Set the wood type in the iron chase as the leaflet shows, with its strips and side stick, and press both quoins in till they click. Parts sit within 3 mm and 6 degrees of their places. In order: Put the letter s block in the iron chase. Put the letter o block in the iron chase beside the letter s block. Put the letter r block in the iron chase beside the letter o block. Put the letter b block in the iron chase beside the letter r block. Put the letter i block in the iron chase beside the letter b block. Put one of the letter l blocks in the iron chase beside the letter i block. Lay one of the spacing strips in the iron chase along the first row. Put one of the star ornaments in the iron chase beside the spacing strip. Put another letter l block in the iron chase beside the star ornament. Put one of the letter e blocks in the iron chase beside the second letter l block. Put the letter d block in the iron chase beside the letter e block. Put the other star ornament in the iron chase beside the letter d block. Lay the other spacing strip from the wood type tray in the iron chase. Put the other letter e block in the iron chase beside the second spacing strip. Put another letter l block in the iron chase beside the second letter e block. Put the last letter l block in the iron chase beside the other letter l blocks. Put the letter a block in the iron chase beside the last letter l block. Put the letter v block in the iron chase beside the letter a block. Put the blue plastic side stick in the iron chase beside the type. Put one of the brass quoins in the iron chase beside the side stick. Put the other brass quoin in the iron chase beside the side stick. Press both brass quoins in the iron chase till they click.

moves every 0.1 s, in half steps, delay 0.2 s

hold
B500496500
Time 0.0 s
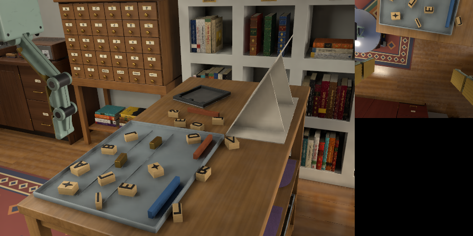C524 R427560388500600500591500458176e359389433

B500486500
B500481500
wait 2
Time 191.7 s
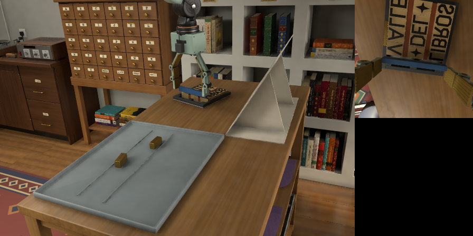C524 R505617590500600500572500431150e424459546

R502510502
R502506502
R502506504
R500504502
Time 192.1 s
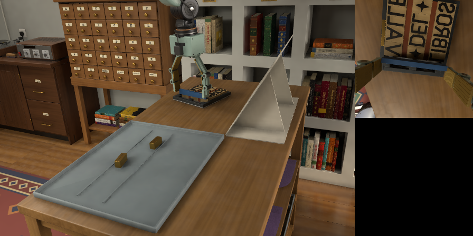C524 R505620590503600498572496431150e423460547

R500506502
R500506502
R500506504
R500506502
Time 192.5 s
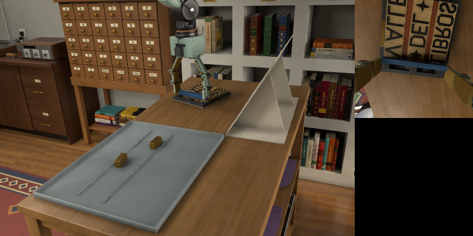C524 R505621590503600497572496431150e424461548

R500508502
R502512500504500502500
R502512500504500504500
R502514500504500504500
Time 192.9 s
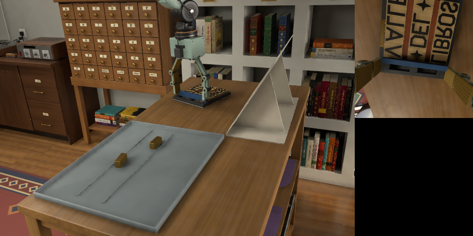C524 R505622590503600497572496431150e424462548

R500508500
R502504500502500500500
hold
hold
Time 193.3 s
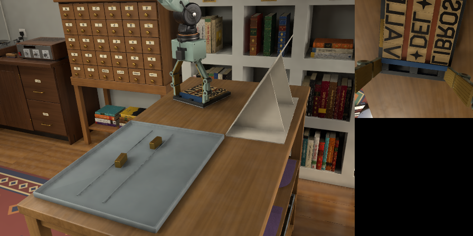C524 R505624590500600500572500430150e426464547

R500500500500500500515
R500500500500500500506
hold
hold
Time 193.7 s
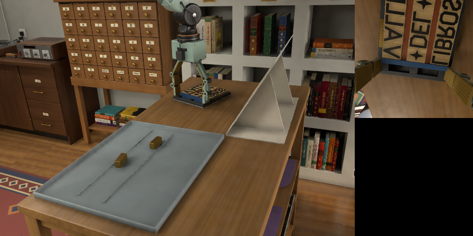C524 R505625590500600500572500430150e426464547

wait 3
R500498500
R500488500
R500476500
R497464492500504500500
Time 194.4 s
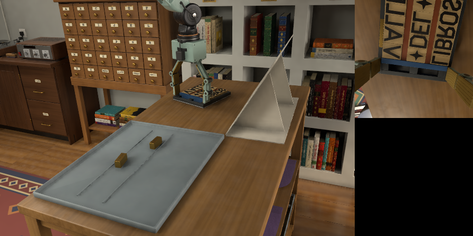C524 R505625590500600500572500430156e426464547

R492456477500508500500
R482454450500518500460
R469462417500532500460
R462472390500542502460
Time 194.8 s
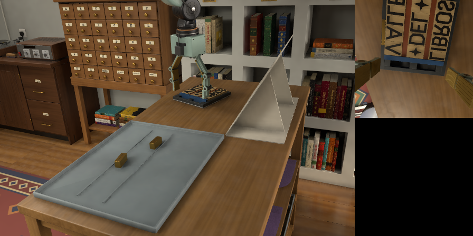C524 R505618588500600500570500428156e424458545

R455476377500546502500
R453480373500546504460
R453486373497548506460
R455490373497548506460
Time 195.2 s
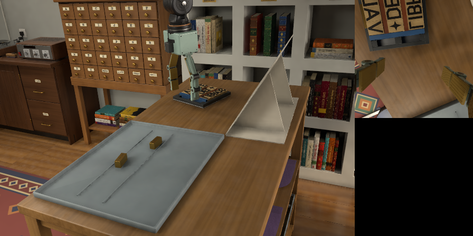C524 R499612570502600501551500414139e420442532

R453494373498548504460
R453494373496548504460
R453498373496548504472
R455502373495546506500
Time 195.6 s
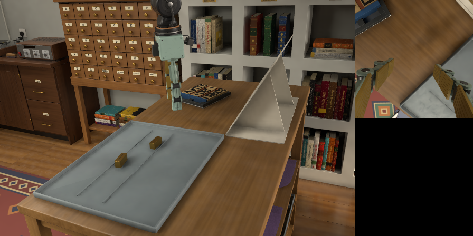C524 R488609540502600502513502401093e418430516

R454506371498546504500
R458508384498544504500
R465512402496538504500
R474516429496528504500
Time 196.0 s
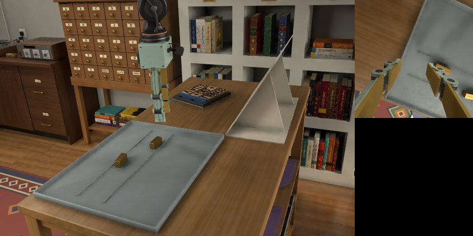C524 R478609513501600502479502402065e416423500

R484524454496516504500
R492522475496508502500
R499516492
R498508500
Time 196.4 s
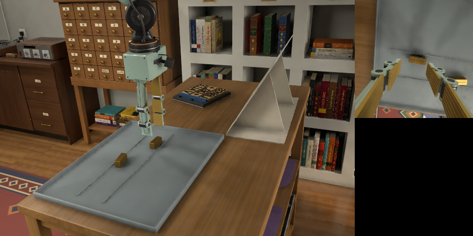C524 R472611498501600502459502409066e417423490

hold
hold
hold
hold
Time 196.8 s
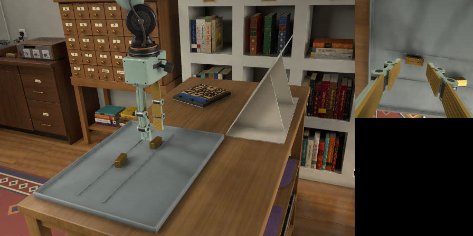C524 R471614496500600500457500410066e418424490

R500510500500502500500
R498522500500504500496
R500530500
R500526500
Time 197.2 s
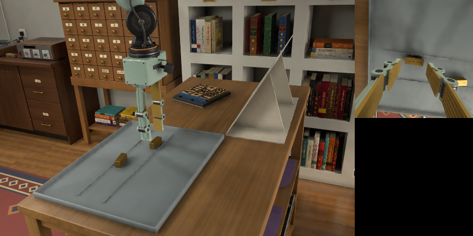C524 R471615496500600500456500410065e419425490

R500516500
R500508500500500500484
hold
hold
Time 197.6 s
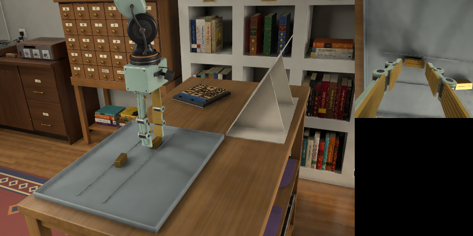C524 R471620496500600500455500411058e422429490

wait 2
R500498500
R500494500
R500484500
R500474500
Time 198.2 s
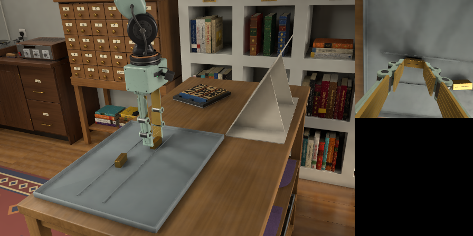C524 R471620496500600500455500411049e422429490

R500466500
R502460502
R507460515500494500500
R513466531500486500500
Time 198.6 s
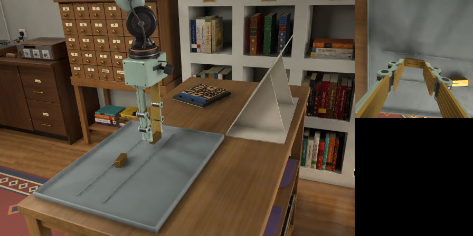C524 R471615496500600500455500411049e419425490

R529476561500474500500
R540484588500462502500
R548490607500456500500
R552492613500454498500
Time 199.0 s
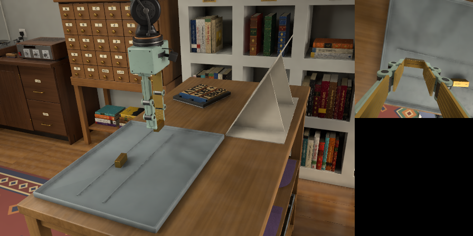C524 R475608505500600500468500405049e416422494

R550494615502452498500
R552498617504450498500
R552502615504452498500
R552504615504452496500
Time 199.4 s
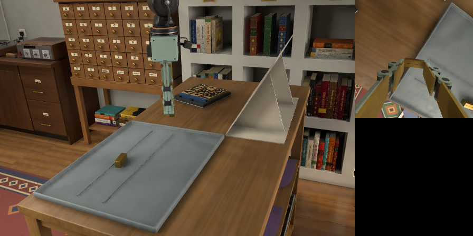C524 R486607529498600498503498400049e417428509

R552506615504452496500
R552506613504452496500
R552508613504452496500
R550510611504452496500
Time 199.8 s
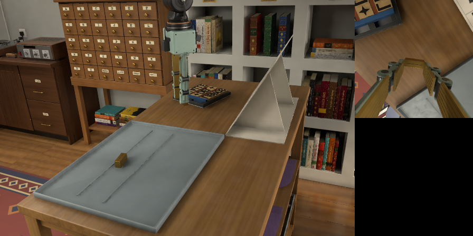C524 R497607553498600498538499407049e420437523

R543514596504458496500
R535514578504468496500
R525516553504478496500
R515518532504486496500
